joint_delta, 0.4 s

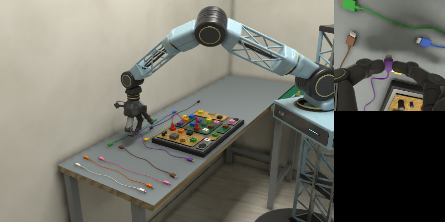R joints 10 58 -34 80 37 52 75, 749 -395 44, 1 0 -100, -63 -78 0, 12, tips 0 -21 158, 30 126 155, 0 15 160, -30 126 156. Torso joints 498. Base. Camera 1036 1105 739, -27 -89 -36, -95 30 -3

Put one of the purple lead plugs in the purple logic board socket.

R515424565615435433230488t500504498i500500500m500494498r500500500 B500500500
